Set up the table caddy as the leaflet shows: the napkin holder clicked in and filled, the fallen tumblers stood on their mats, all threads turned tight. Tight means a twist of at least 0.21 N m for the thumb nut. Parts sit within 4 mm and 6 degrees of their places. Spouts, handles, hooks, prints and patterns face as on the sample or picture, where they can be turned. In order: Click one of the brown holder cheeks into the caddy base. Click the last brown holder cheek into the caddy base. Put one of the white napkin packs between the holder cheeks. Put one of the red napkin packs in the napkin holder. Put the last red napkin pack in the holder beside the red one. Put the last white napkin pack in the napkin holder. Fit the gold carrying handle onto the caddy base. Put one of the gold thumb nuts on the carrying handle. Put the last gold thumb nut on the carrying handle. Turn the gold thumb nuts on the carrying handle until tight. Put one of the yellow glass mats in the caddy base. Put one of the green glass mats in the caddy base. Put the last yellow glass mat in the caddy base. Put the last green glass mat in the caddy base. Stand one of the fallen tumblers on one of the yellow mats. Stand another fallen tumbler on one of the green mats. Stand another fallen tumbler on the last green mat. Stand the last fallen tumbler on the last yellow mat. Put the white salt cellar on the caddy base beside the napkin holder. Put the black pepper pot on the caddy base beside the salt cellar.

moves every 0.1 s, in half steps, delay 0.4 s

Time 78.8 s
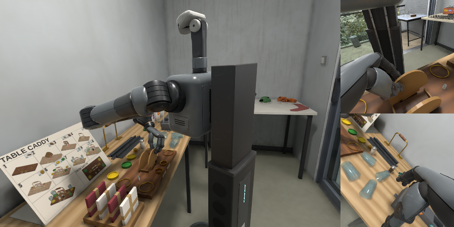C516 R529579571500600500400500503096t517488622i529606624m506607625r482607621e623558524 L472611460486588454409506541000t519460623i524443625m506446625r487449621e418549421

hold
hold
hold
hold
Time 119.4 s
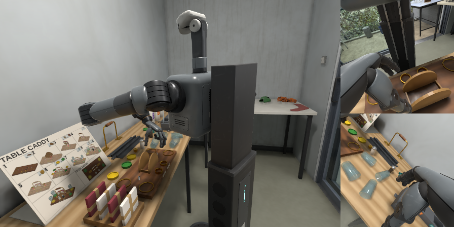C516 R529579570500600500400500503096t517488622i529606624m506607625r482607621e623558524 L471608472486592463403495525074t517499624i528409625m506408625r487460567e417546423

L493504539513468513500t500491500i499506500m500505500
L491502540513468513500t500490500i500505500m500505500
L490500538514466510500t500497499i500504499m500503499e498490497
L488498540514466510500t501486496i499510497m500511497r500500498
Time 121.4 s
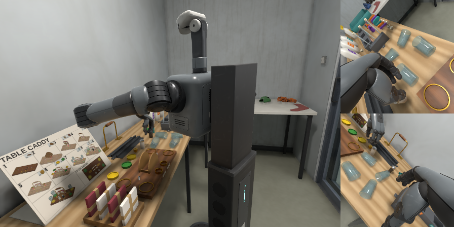C516 R529579570500600500400500503096t517488622i529606624m506607625r482607621e623558524 L457604514489599491455487412024t517474624i525433624m506433624r487460567e416546416

L468476520518468495500
L466476518518470495500
L471478515518472495500e503512483
L476480511515478497500
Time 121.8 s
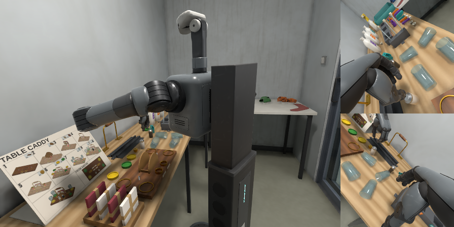C516 R529579571500600500400500503096t517488622i529606624m506607625r482607621e623558524 L451599520493600501478500402024t517474624i525433624m506433624r487460567e417549412

L486488505508488497500
hold
hold
hold
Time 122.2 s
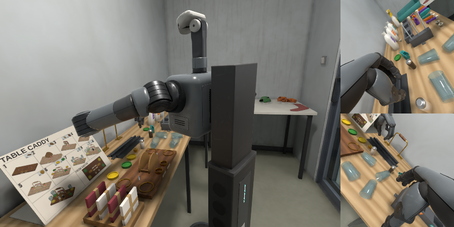C516 R529579570500600500400500503096t517488622i529606624m506607625r482607621e623558524 L445594525496599513501513401024t517474624i525433624m506433624r487460567e417552409

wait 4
B499500503
B498500511
R499498498 B496500523
R496498498 L498500497 B495500534
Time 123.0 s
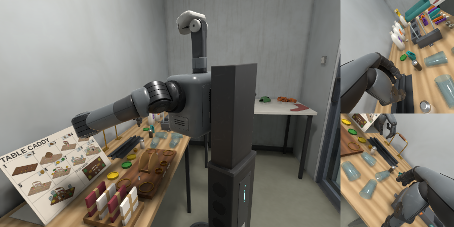C516 R529579570500600500400500503096t517488622i529606624m506607625r482607621e623558524 L443592526497599516506517402024t517474624i525433624m506433624r487460567e418552408

B493500544
B492500552
R499500498500498500500 L499498498 B490499559
B489499567
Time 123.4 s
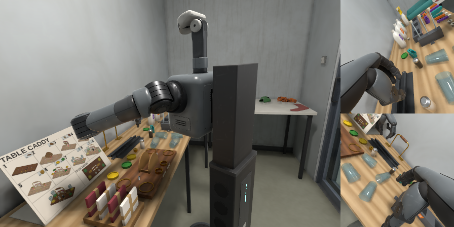C516 R525579569500600500400500499096t517488622i529606624m506607625r482607621e621558525 L441592521496599516510517402024t517474624i525433624m506433624r487460567e419552404

L501498497501498502500 B488499573
L501500497 B488499579
L499500498500500500500 B487499583
L500500500 B486499587
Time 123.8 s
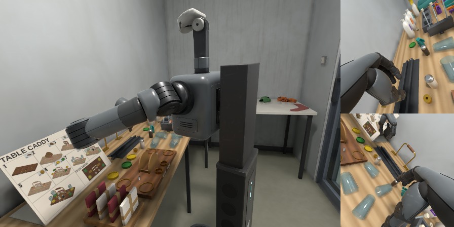C516 R507579563500600500401500484096t517488622i529606624m506607625r482607621e610558533 L430592503494599515524517404024t517474624i525433624m506433624r487460567e426552385

R500500500 B485499588
B485499590
B485499589
B486499588
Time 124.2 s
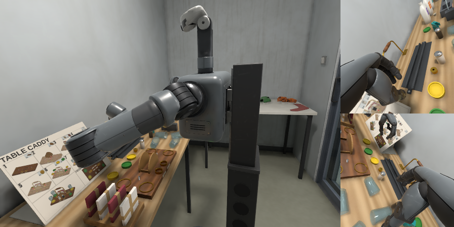C516 R482579549500600500407500463096t517488622i529606624m506607625r482607621e590558542 L421592473490599514545517412024t517474624i525433624m506433624r487460567e442552358

B486499585
L500500500 B487499581
B487499575
B488499569
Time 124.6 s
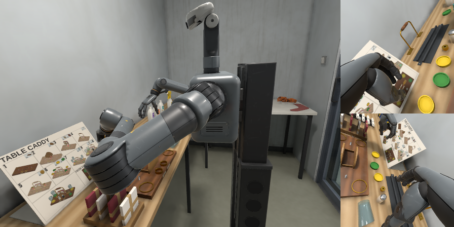C516 R460579527500600500419500441096t517488622i529606624m506607625r482607621e566558547 L419592439487599511565517426024t517474624i525433624m506433624r487460567e467552332

B489499562
B491499554
L499500503 B493499545
R499500503 B494499535
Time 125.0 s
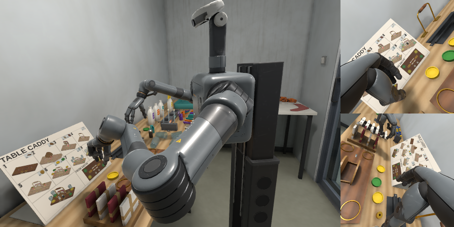C516 R445579503500600500434500425096t517488622i529606624m506607625r482607621e543558546 L424592408485599508580517442024t517474624i525433624m506433624r487460567e495552314

B495499525
L499500503 B497499515
R502500503
R501500502500502500500
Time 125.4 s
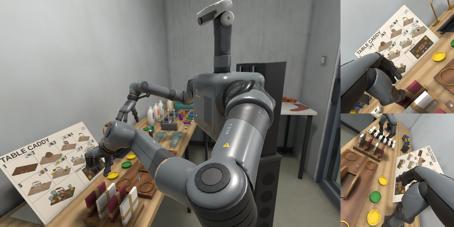C516 R438579485500600500446500416096t517488622i529606624m506607625r482607621e527558542 L432592388484599506588517455024t517474624i525433624m506433624r487460567e518552306

hold
R500500500
hold
hold
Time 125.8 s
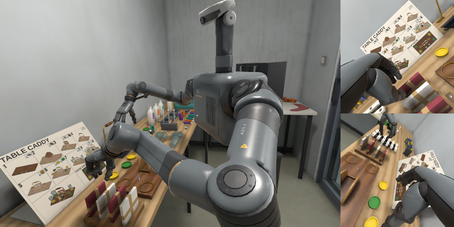C516 R436579480500600500450500414096t517488622i529606624m506607625r482607621e522558540 L434592383484599505589517459024t517474624i525433624m506433624r487460567e525553304

hold
hold
B500500500
hold
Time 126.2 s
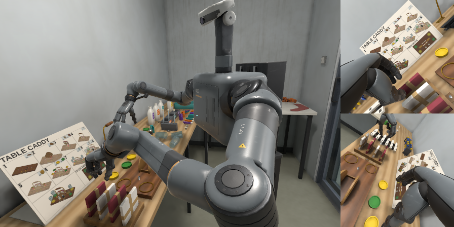C516 R437579481500600500449500414096t517488622i529606624m506607625r482607621e523558540 L434592384484599505589517458024t517474624i525433624m506433624r487460567e525553304

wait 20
L499520503
L497540507500502500500
L497548509
L497542509501502502500
L499526506
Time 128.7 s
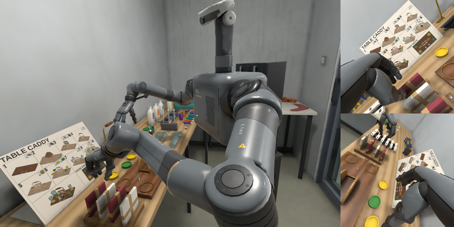C516 R437579481500600500449500414096t517488622i529606624m506607625r482607621e523558540 L434592384484599505589517458024t517474624i525433624m506433624r487460567e525553304

L501510502
hold
hold
hold
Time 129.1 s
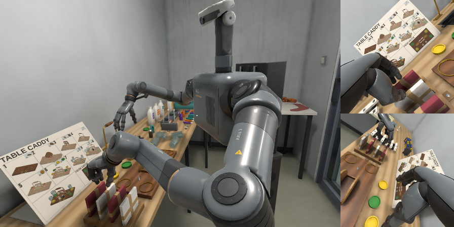C516 R436579481500600500449500414096t517488622i529606624m506607625r482607621e523558540 L433601386484598505589517457024t517474624i525433624m506433624r487460567e525558306

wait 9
L505510497499500498500
L507520493497500499500
L505526494
L502526499
L501526502
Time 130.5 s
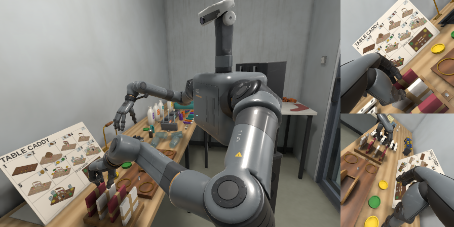C516 R437579481500600500449500414096t517488622i529606624m506607625r482607621e523558540 L433602386483598506589518457024t517474624i525433624m506433624r487460567e525559307

L500524500
L500514500
hold
hold
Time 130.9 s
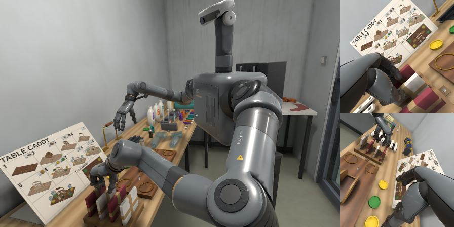C516 R437579481500600500449500414096t517488622i529606624m506607625r482607621e523558540 L434607385483599504589517457024t517474624i525433624m506433624r487460567e526561307

Lt500496500i500501500m500503500
Lt500494500i500503500m500505500
Lm500505500
Lt500495500i500503500m500505500
Lt500495500i500503500m500505500
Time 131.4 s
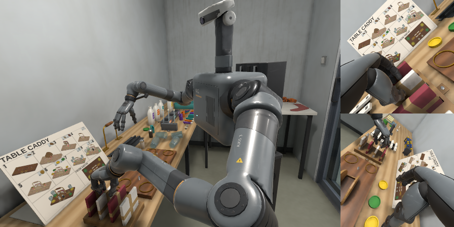C516 R437579481500600500449500414096t517488622i529606624m506607625r482607621e523558540 L434610385483599504589517457024t517473624i525433624m506433625r487460567e527563308

Lt500495500i500503500m500505500
Lt500495500i500504501m500505500
Lt500500499m500500499
Lt500496499i500500499m500502499
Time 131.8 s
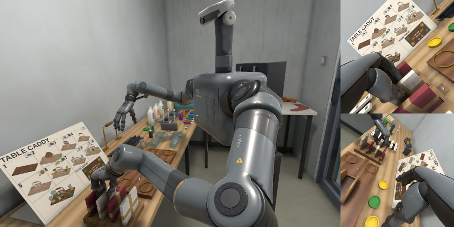C516 R437579481500600500449500414096t517488622i529606624m506607625r482607621e523558540 L434610385483599504589517457012t517467624i525436624m506439625r487460567e527563308

Lt501492497i500501498m500504498r500500498
Lt501487496i500503498m500506498r500500497
hold
Lt501490497r500500497
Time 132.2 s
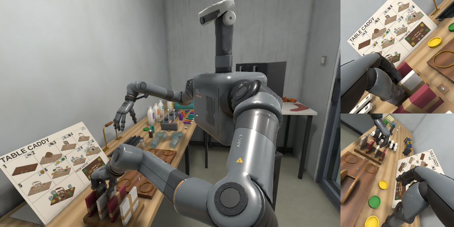C516 R437579481500600500449500414096t517488622i529606624m506607625r482607621e523558540 L434610385483599504589517457009t517466624i525439625m506441625r487460567e527562308

Lr500500497
L500500500r500500497
Li500504499r500500497
hold
Lr500499497
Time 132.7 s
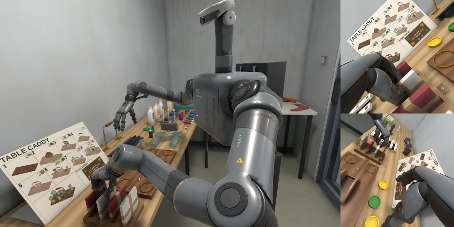C516 R437579481500600500449500414096t517488622i529606624m506607625r482607621e523558540 L434610385483599504589517457007t517463623i525438624m506441625r487460563e527562308

hold
hold
Lr500499499
hold
hold
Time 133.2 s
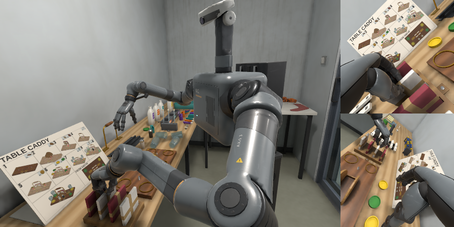C516 R437579481500600500449500414096t517488622i529606624m506607625r482607621e523558540 L434610385483599504589517457007t517463623i525438624m506442625r487459558e527563308

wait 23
L500480500
L500460500
L500448500
L501446502e489468491
L507446524
L515448553
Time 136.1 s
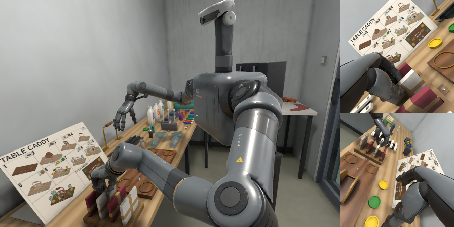C516 R436579481500600500449500414096t517488622i529606624m506607625r482607621e523558540 L434608385483598504589517457007t517463623i525438624m506442625r487458557e527562307

L523454579499498498500
L527458596
L530462601500498500500
L533464601e442508554
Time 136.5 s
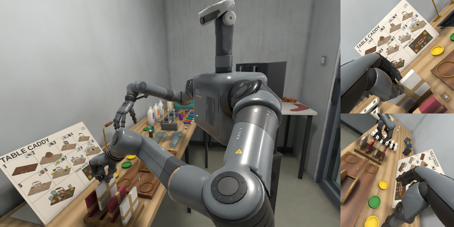C516 R437579481500600500449500414096t517488622i529606624m506607625r482607621e523558540 L435597388483599504589517457007t517463623i525438624m506442625r487458557e524556306

L535464600
L537466600500504500500
L542468600
L543472599502504499500
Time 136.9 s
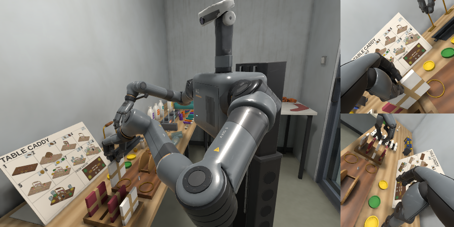C516 R436579481500600500449500414096t517488622i529606624m506607625r482607621e523558540 L441588408484599504589516458007t517463623i525438624m506442625r487458557e514559315

L546476599503504501500
L549482597e461494580
L552494593
L550504584
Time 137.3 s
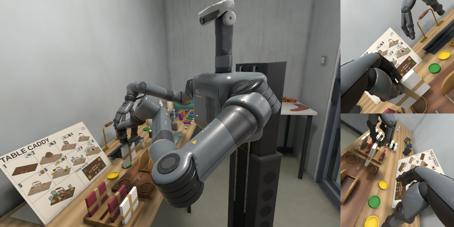C516 R436579481500600500449500414096t517488622i529606624m506607625r482607621e523558540 L450581430484599504589516457007t517463623i525438624m506442625r487458557e502560329

L533520555
L516530523t501491498i500505499m500507497r500499499
L504524502
hold
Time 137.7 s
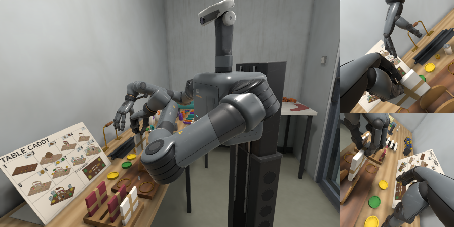C516 R437579481500600500449500414096t517488622i529606624m506607625r482607621e523558540 L460579450484599505588517456007t517463623i525438624m506442625r487458557e494559346

L499502498
hold
hold
hold
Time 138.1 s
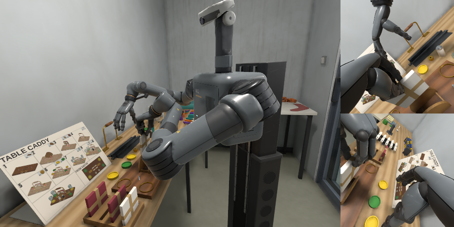C516 R437579481500600500449500414096t517488622i529606624m506607625r482607621e523558540 L463583455483598505588517456007t517464624i525439624m506443625r486457556e493561353

L502500499500498500500
hold
L500500500
hold
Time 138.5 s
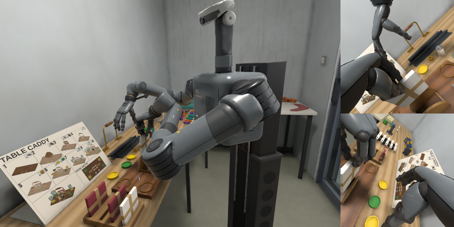C516 R437579481500600500449500414096t517488622i529606624m506607625r482607621e523558540 L463583455484598505588517456007t517464624i525439624m506443625r486457556e493561353

hold
hold
hold
Lt501489497i500503499m500505498
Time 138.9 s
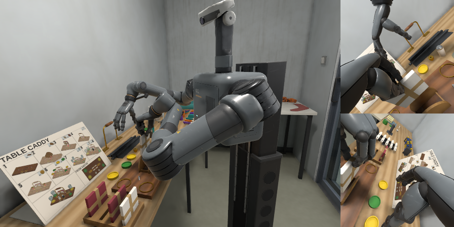C516 R437579481500600500449500414096t517488622i529606624m506607625r482607621e523558540 L463584455484598505588517456007t517464624i525439624m506443625r486457556e493562353

hold
hold
hold
hold
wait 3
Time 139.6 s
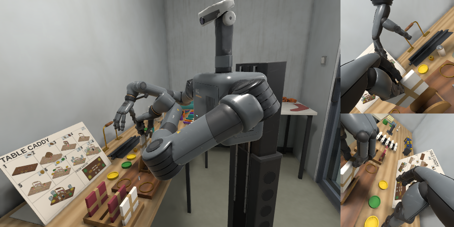C516 R437579481500600500449500414096t517488622i529606624m506607625r482607621e523558540 L463583455484598505588517456007t517464624i525439624m506442625r486457556e493562353

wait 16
Lt500490496
hold
hold
hold
hold
hold
hold
hold
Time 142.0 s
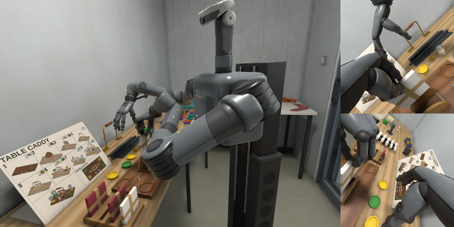C516 R437579481500600500449500414096t517488622i529606624m506607625r482607621e523558540 L463583455484598505588517456007t517464624i525439624m506442625r486457556e493562353

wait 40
Lt501491497i500505498
hold
hold
hold
hold
L498512501495502493500
L497526502492504491500
